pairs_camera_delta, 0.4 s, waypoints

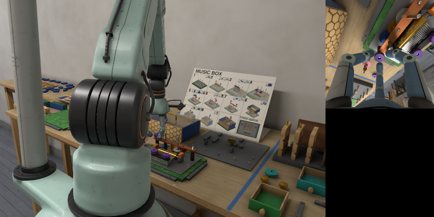R -23 98 979, -2 95 30, -57 24 -79, 32, tips 0 -24 146, 20 12 146, -21 12 146. Base. Camera 466, 1 -95 -30

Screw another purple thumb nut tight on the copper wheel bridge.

position x=+0 y=+0 z=+0 rotation rx=+0.0 ry=+0.5 rz=+0.2 grip=-7 thumb thumb_x=+0 thumb_y=+4 thumb_z=+0 index index_x=-3 index_y=-2 index_z=+0 middle middle_x=+3 middle_y=-2 middle_z=+0 | base forward=+0 left=+0 turn_left=+0.0
